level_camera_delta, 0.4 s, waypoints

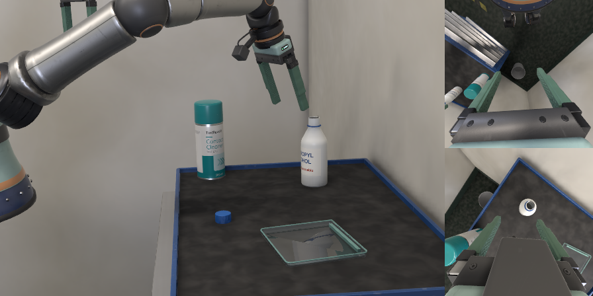R 131 242 1324, 28 93 22, 57 2 -82, 80. L -325 122 1468, 0 100 0, -75 0 67, 80. Camera 429, -1 25 97, 100 4 0

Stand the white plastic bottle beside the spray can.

R525516490499501500500 L500500500
